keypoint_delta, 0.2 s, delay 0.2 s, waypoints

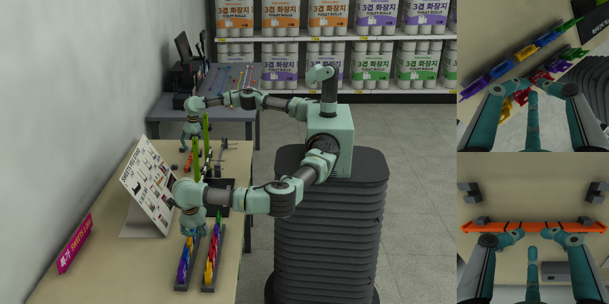R -223 977 2078, -10 99 2, -58 -5 -81, 32, tips 0 -24 147, 20 12 147, -21 12 146. L -137 904 1247, 6 91 42, 8 -42 90, 16, tips 0 16 147, 14 -8 147, -14 -8 147. Base. Camera 1052, -1 44 90, 100 3 0

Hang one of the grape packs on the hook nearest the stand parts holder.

R500499500502501504497500497t500500500i500500500m500500500 L457513413498492513498496515i500500500m500500500 B500500500
